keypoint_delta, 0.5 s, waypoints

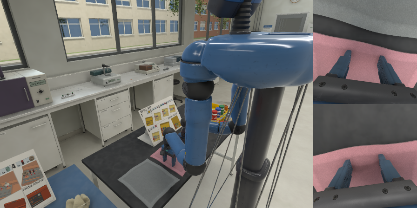R 184 816 1059, 0 100 0, 74 0 -68, 62. L 61 817 927, 0 100 0, -74 0 67, 62. Base. Camera 832, -1 39 92, 100 3 0

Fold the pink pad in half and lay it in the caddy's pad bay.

R500503501503499496496499503 L500503500503500497496500503 B500500500
